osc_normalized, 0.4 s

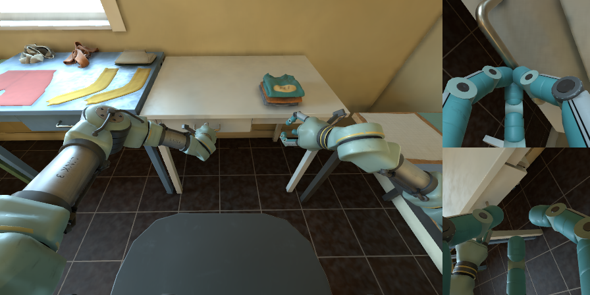R 533 -229 889, 78 24 -57, -55 -17 -82, 28, tips 0 -22 147, 19 11 147, -19 11 147. L 698 64 726, 86 -1 -51, 51 0 86, 0, tips 0 4 147, 5 -7 147, -7 -7 147. Base. Head 0 49. Camera 102 -1 1294, 66 0 -75, 0 -100 0

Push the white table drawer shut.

[0.000, 0.000, 0.000, 0.000, 0.000, 0.000, 0.61, 0.000, 0.000, 0.000, 0.000, 0.000, 0.000, 0.000, 0.000, 0.000, 0.010, -0.003, 0.000, 0.000, 0.000, 0.000, 1.00, 0.000, 0.000, 0.000, 0.000, 0.000, 0.000, 0.000, 0.000, 0.000, 0.000, 0.000, 0.000, 0.000, 0.000]
